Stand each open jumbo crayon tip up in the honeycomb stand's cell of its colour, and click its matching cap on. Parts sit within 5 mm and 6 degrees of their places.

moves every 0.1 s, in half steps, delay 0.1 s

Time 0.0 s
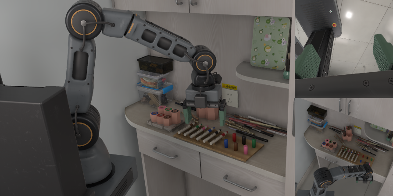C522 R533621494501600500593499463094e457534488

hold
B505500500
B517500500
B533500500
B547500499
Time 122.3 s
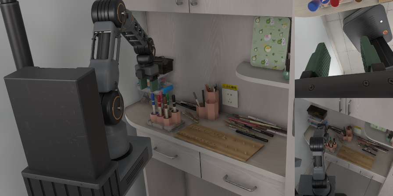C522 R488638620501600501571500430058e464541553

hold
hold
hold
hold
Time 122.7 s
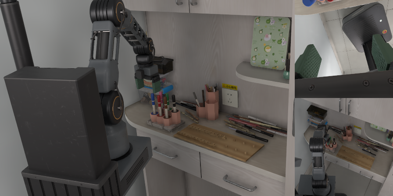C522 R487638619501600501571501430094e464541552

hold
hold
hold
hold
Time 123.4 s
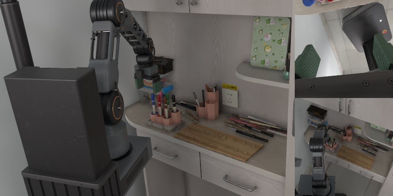C522 R487638619501600501571500430094e464541552

done
